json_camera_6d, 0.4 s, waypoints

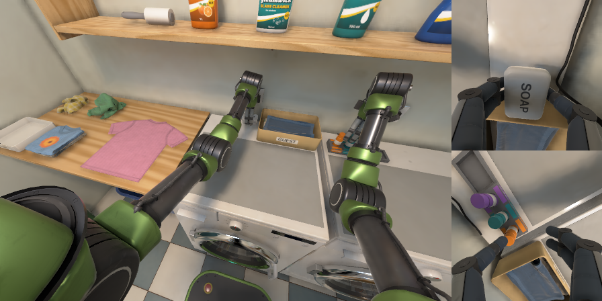R 519 -71 675, 0 69 73, -66 55 -52, 62, tips 0 -40 145, 12 39 146, -12 39 146. L 125 -165 863, 3 70 71, 22 -70 68, 45, tips 0 31 144, 12 -31 146, -12 -31 147. Base. Camera 583, 0 -69 -73
{"right": {"position": [0.519, -0.071, 0.675], "rotation": [0.753, 0.476, -0.454, -0.658, 0.547, -0.518], "gripper": 0.062, "thumb": [0.000, -0.040, 0.145], "index": [0.012, 0.039, 0.146], "middle": [-0.012, 0.039, 0.146]}, "left": {"position": [0.125, -0.165, 0.863], "rotation": [-0.975, -0.133, 0.177, 0.220, -0.698, 0.682], "gripper": 0.045, "thumb": [0.000, 0.031, 0.144], "index": [0.012, -0.031, 0.146], "middle": [-0.012, -0.031, 0.147]}, "base": [0.000, 0.000, 0.000]}

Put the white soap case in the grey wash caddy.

{"right": {"position": [0.519, -0.071, 0.675], "rotation": [0.753, 0.476, -0.455, -0.658, 0.547, -0.517], "gripper": 0.062, "thumb": [0.000, -0.040, 0.145], "index": [0.012, 0.039, 0.146], "middle": [-0.012, 0.039, 0.146]}, "left": {"position": [0.133, -0.181, 0.809], "rotation": [-0.975, -0.134, 0.177, 0.220, -0.696, 0.683], "gripper": 0.030, "thumb": [0.000, 0.015, 0.141], "index": [0.012, -0.017, 0.144], "middle": [-0.012, -0.018, 0.144]}, "base": [0.000, 0.000, 0.000]}
